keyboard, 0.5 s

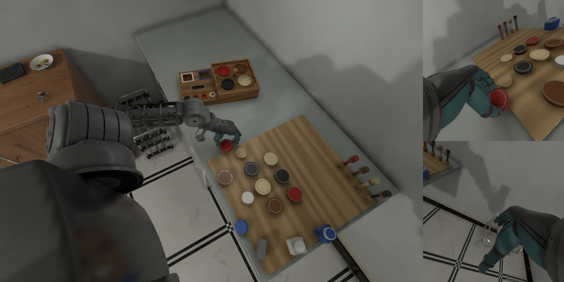R 342 572 -440, 0 100 0, 95 0 31, 96, tips 15 -12 123, 21 106 124, 4 106 125, -13 107 122. L 64 694 327, 8 98 -17, -97 4 -23, 43, tips 15 -17 124, 24 -76 125, 6 -75 125, -10 -42 56. Base. Head 72 64. Camera 1500, 0 90 44, 100 0 0

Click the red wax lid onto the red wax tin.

L> d92 r43 s9 i3 e13 j1 x15 index 0 0 1 middle -1 -1 1 ring 0 -2 -1
